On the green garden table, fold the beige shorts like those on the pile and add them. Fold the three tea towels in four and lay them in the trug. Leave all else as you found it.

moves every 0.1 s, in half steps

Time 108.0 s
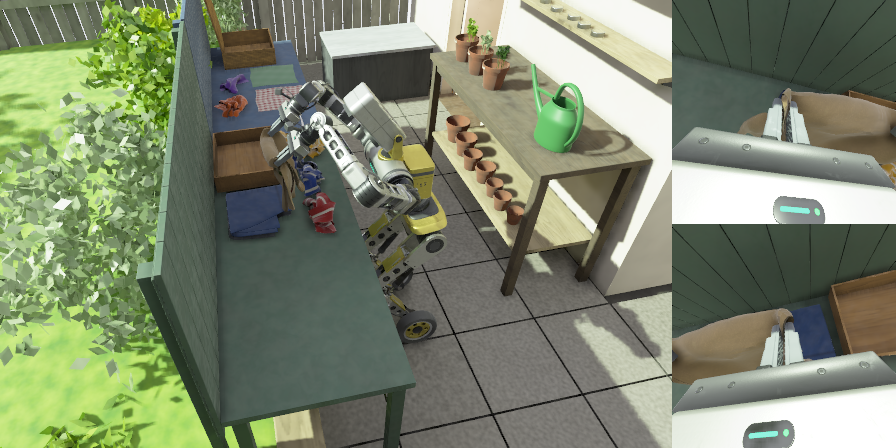C541 R429737649427565479477506597006e477734724 L439738599424565491483494598008e518735552

hold
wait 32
R501504511 L502504508
R501512520 L503510519
R502520530502502499500 L505518531499500498500
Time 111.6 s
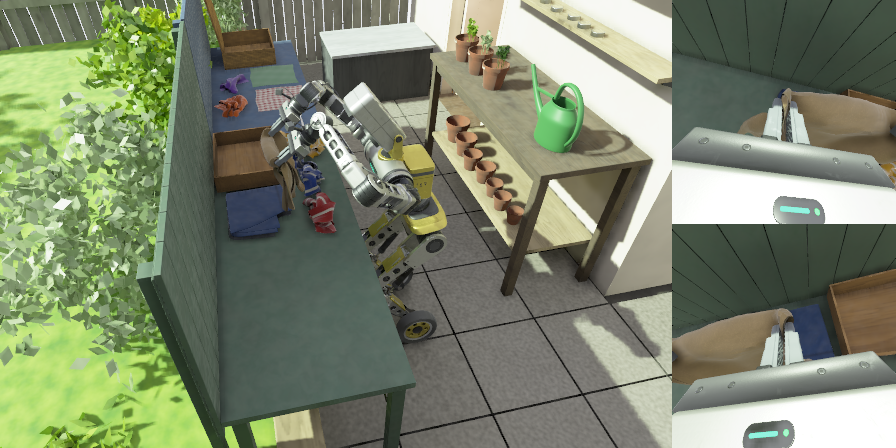C541 R429739651427565479477505597006e477735726 L440739602424565491483494598008e517735553

R502526539 L504526538
R501528542502502499500 L503530541502502499500
R499530541502502499500 L500530540
R497532538504502498500 L498532539501502497500
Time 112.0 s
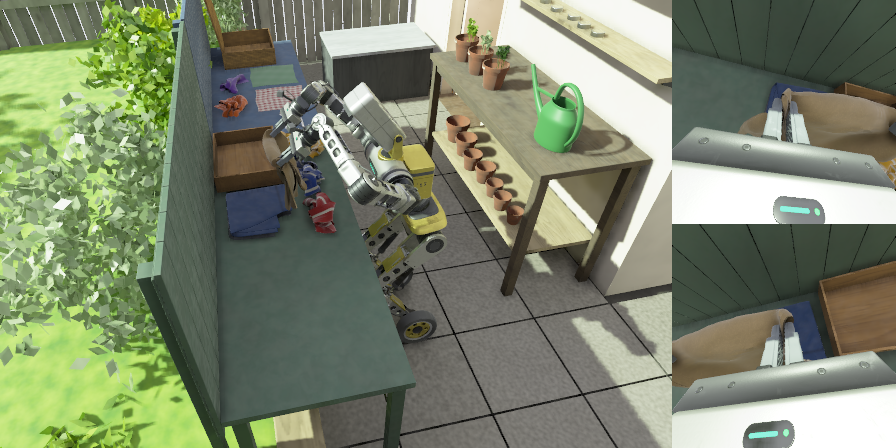C541 R429746660427565481479504598006e478739734 L440746611425565492484494599008e514735556

R494534537504502498500 L497534538
R493536535504502500500 L496536536
R493538530504502500500 L496538531501500497500e487500514
R495542525504504498500 L495542525501502497500
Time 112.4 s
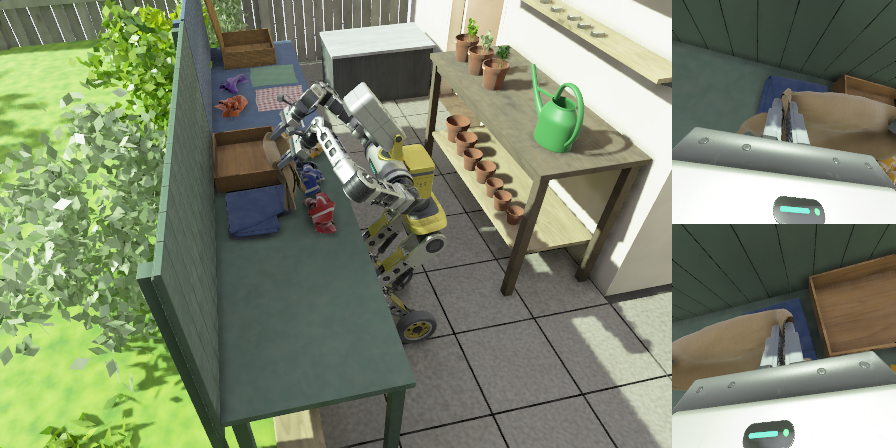C541 R428754667427566484481502598006e478744741 L439754618426567493485494599008e510735559

R494546519504504498500 L493544517501502497500
R486544507505502497500 L486546507503502496500
R478542500505502497500 L478542500503500496500
R468538494505502497500 L470538493503500496500
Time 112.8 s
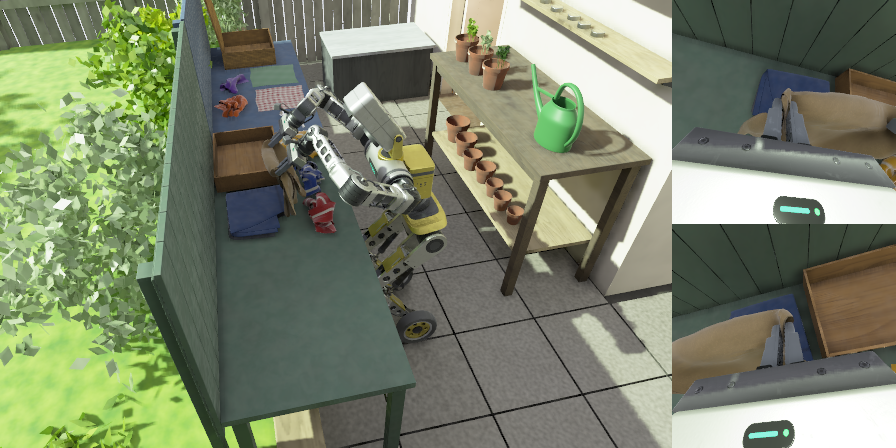C541 R424763668428568488483499599006e477748743 L435763620427568495486492599008e507739559

R464534491504502495500 L464532491503500496500
R464530491 L463532490502500495500
R464530491504500498500 L463532490
R465532493505502497500 L464532491501502497500e487516502
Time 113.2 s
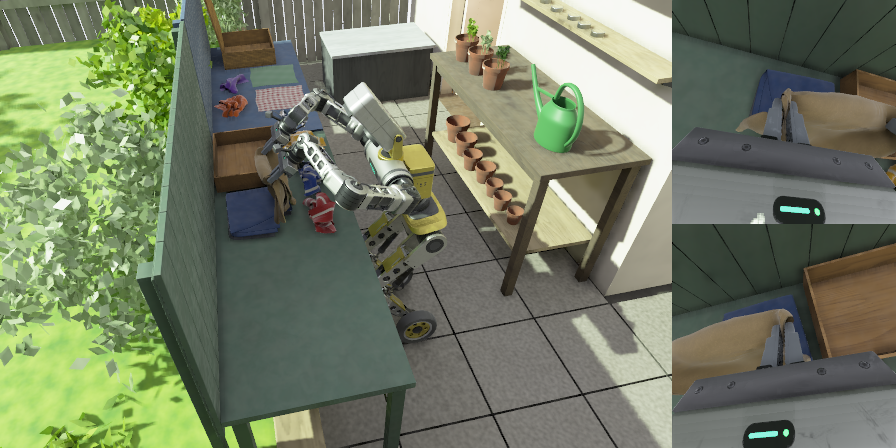C541 R416770666430570491484497599006e473750739 L427771618429571496486492599008e503744559

R465536493504502495500 L467534492503502496500e487516502
R465536493504502495500 L467534492502500495500e486520503
R466536495 L467536492502502495500e485520506
R467534492503502496500 L467536492502502495500
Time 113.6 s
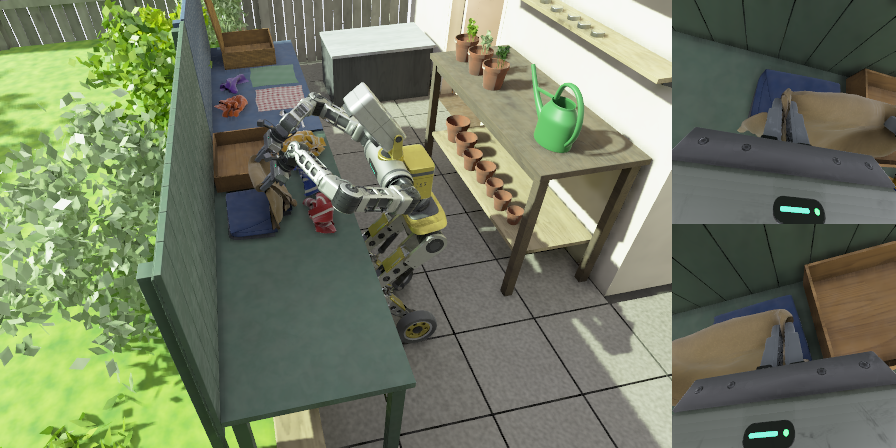C541 R409778665432573493485495599006e470753735 L419778616432573498487490599008e500748560

R467534492504502495500 L467536492
R466536495504502495500 L467536492501500497500
R466538495503502496500 L467536492502500495500
R468536494503502496500 L468536494502502495500
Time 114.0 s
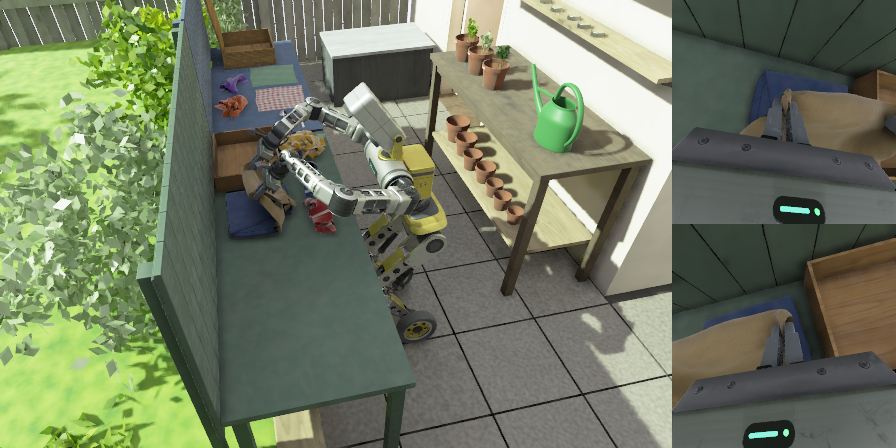C541 R401786663435575496486493599006e467756731 L412786615434575499487490599008e497753561

R470534495504500495500 L470534495502502495500
R481520498504500498500 L482520496
R493506499 L495506498
hold
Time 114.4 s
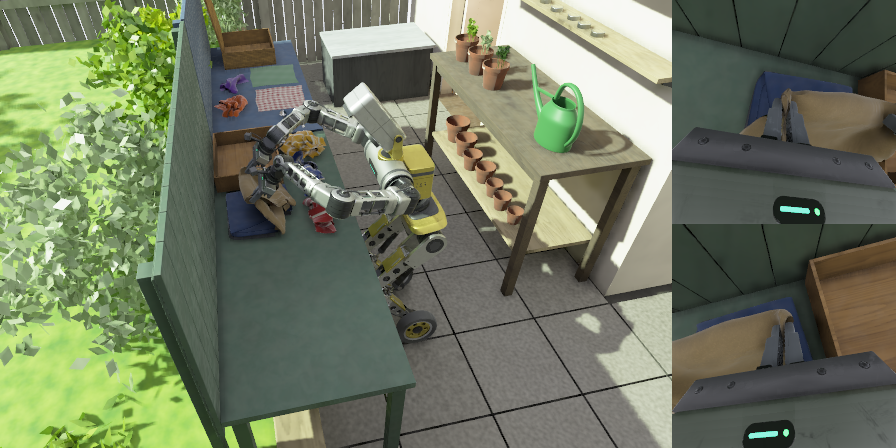C541 R398790663436576497486492599006e465758728 L409790614436577501488489599008e494756563

hold
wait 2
R503498501
L503500501
hold
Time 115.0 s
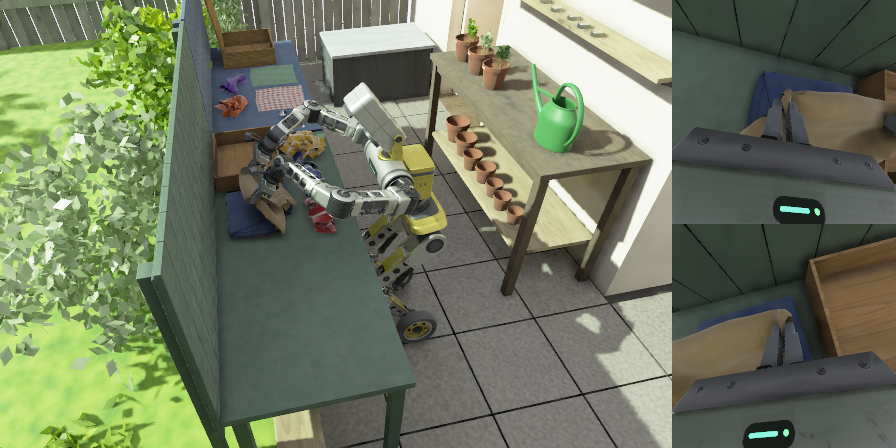C541 R398790663436576497486492599006e465758728 L409790614436577500488489599008e494756563

hold
hold
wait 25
R493502499 L492500497
R483504498 L482504496
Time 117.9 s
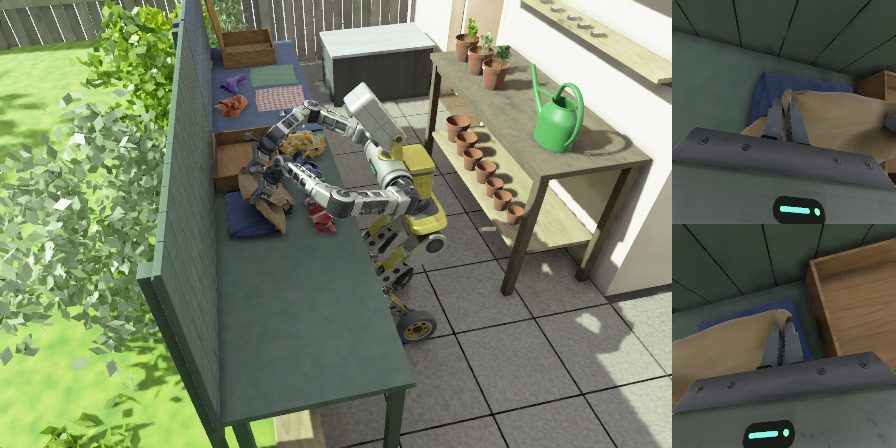C541 R397790662436576497486492599006e465758728 L408790614436577500488489599008e494756563

R470508495501502497500 L472508494501500497500
R463510494 L464510491
R461512493501500497500 L460510492
R459512494502500499500 L460510492499500498500e486508525
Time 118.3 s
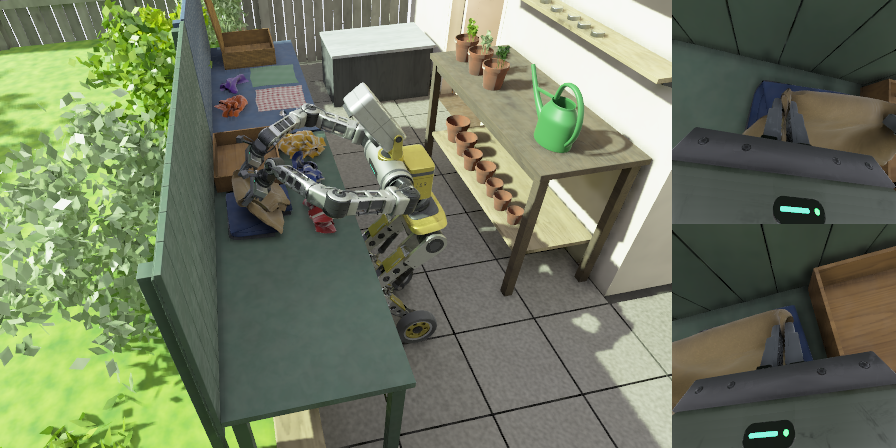C541 R389792661437578498487492599006e463760723 L400792612437578501488489599008e491758567

R461510493502500499500 L461510491e485506528
R463510494502500499500 L461510491501500497500e485510528
R469508496502502499500 L469508491
R477506498502502499500 L478506493
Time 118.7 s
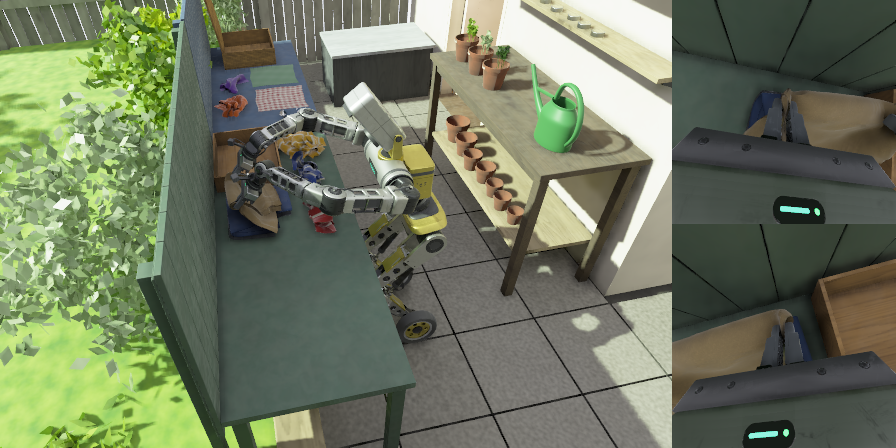C541 R382795660438579499487492599006e461761716 L393795611438579501488489599008e488760573

R488504499 L489504497
hold
hold
hold
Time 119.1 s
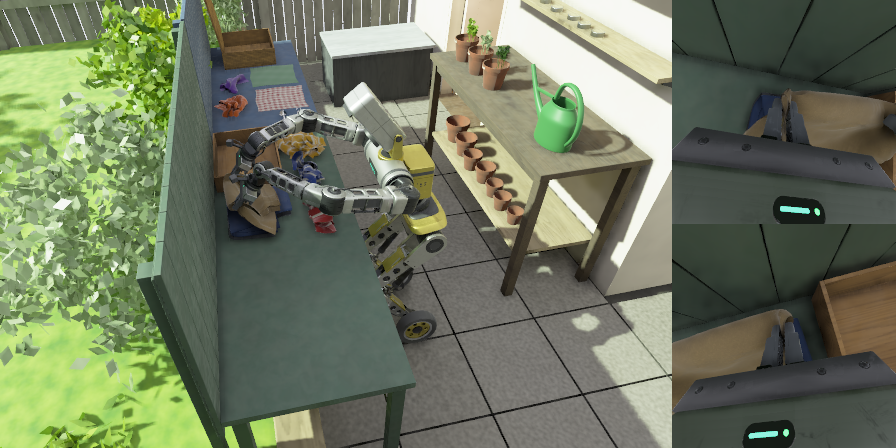C541 R381795660438579499487492599006e461762715 L392795611438579501488489599008e487761574

hold
R500498500500500500500
hold
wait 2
R496508500 L496506497499498498500
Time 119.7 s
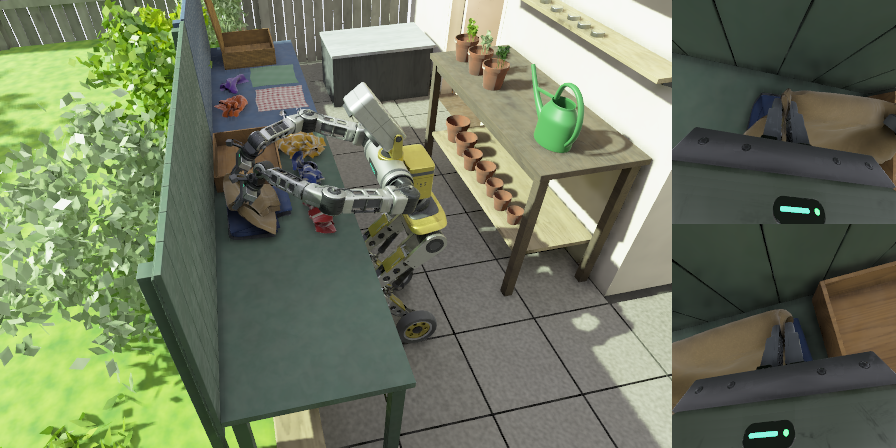C541 R381795659439579499487492599006e461762715 L392795611438579501488489599008e487761574

R491518500502500499500 L489516497
R484530499503500496500 L485530497500500496500
R481538498503500496500 L482538496500500496500
R483544498503500496500 L482542496500500496500
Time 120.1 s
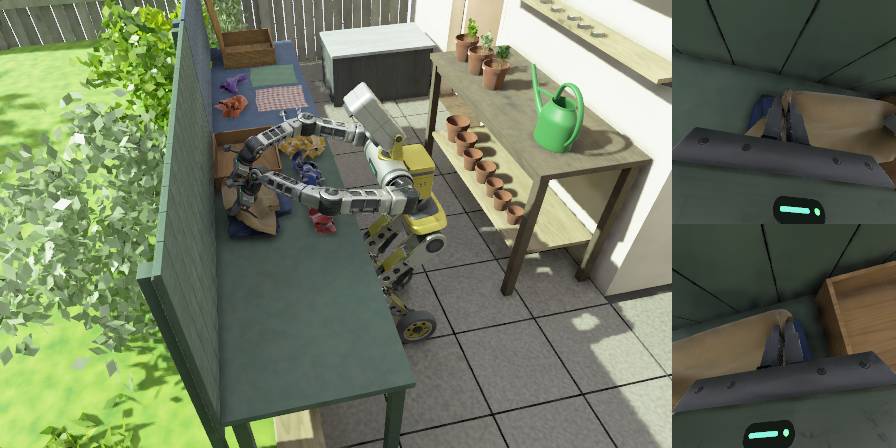C541 R378802659441580499487491599006e460765712 L388802610440580501488489599008e486764577

R484544499501500497500 L485544497500500496500
R486544498502502495500 L487544496502500495500
R487544497 L489546497502500495500
R490546498503500496500 L491546496500500496500
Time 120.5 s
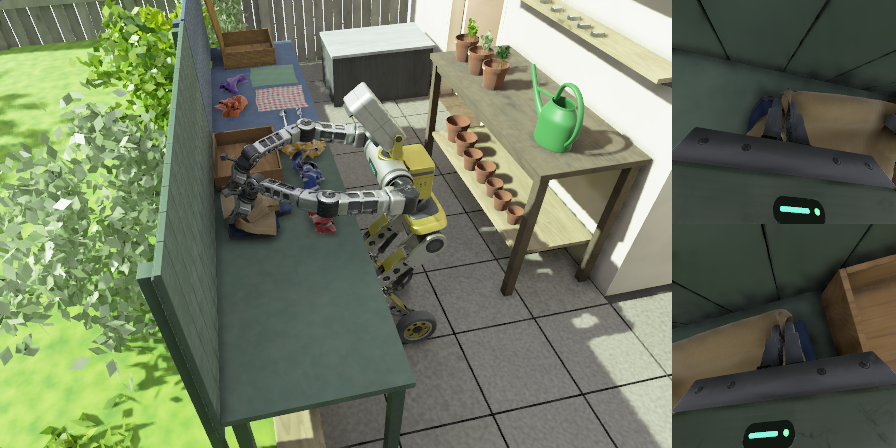C541 R375811658443582500487491599005e459769707 L385811609444583502487489599008e483770581

R494544501502500495500 L493544499500500496500
R496536500 L495536498
R496526500 L497526499501500497500
R498516501502500499500
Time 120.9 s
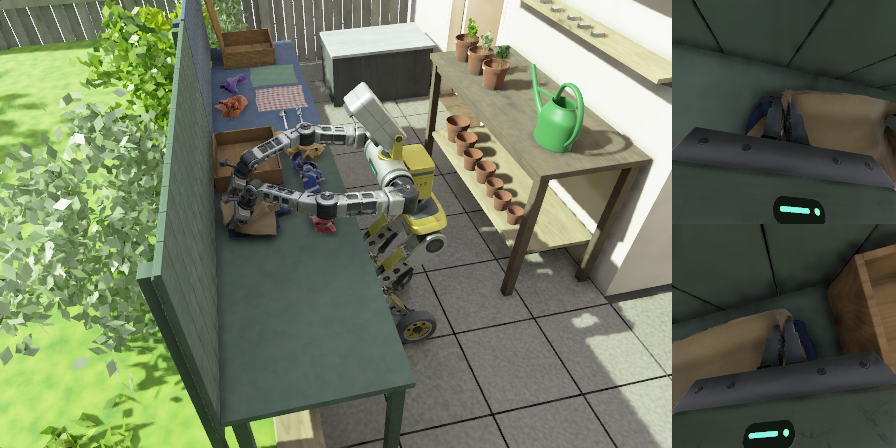C541 R374818658445583500487491599006e459773705 L384818609445584503488489599008e482774583

L500506500
hold
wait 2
R499500507502500499519 L500498491499498498517
R497498515500500500540 L501496484500498500537
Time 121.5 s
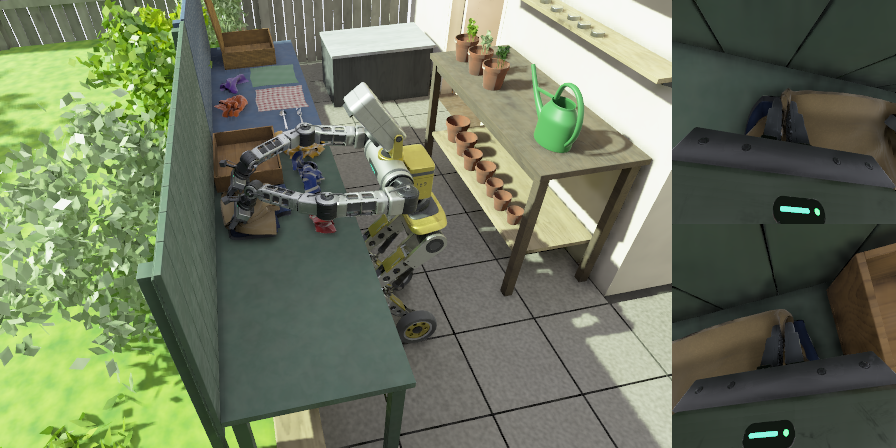C541 R374818658445584501487490599012e459773705 L385818609446584502487489599015e482775584

R497496520 L502494481500500500500
R498492514500500500500 L503490485
R500494509
R499494503 L501494497
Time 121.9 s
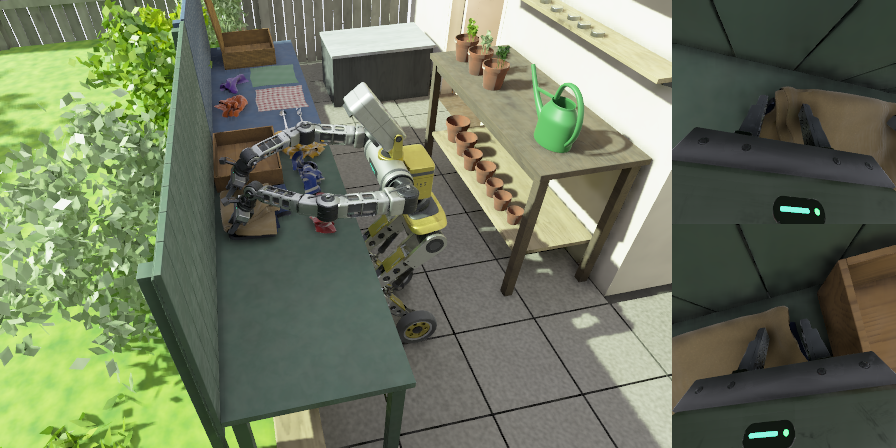C541 R373817662445584501487490599046e459773708 L385817605446584502487489599045e483774581

R503482501 L503482501
R506462499 L504462500e505476497
R511442499 L509442500e505464497
R513432500499500498515 L512432501500500500515e507462496
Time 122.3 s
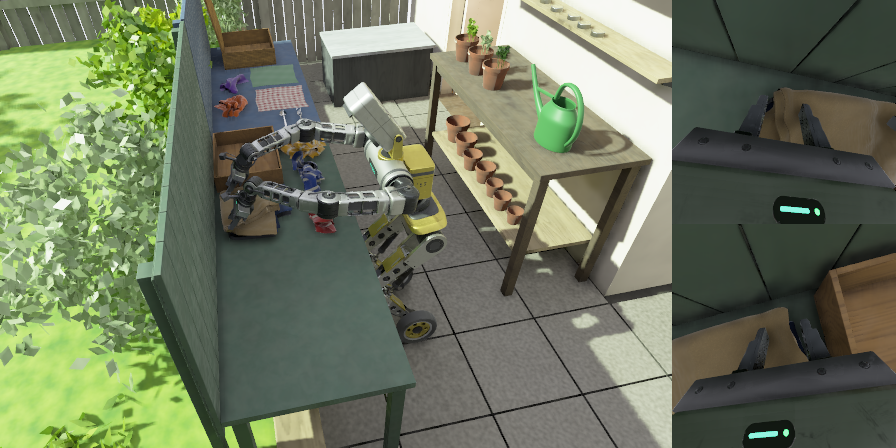C541 R374810662445584501487490599046e459769708 L386809605446584502487489599045e484770580

R519440502 L520444499499498498500
R526454502497498495500 L529460496497498495500
R542452503495496491500 L543460496495498491500
R557442506496496488500 L556450496493496490500
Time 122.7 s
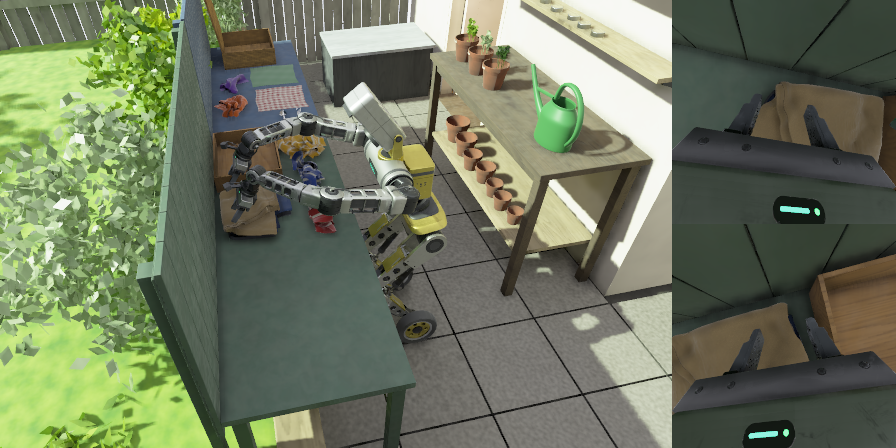C541 R380798662449586498485493599061e461763712 L392799605449586500486491599060e486763576

R567438508496496488500 L568446497492494488500
R571442506494496488500 L573450494494494488500
R574450509494496485500 L576454495494496485500e527456475
R578456512496496484500 L580456495494498485500
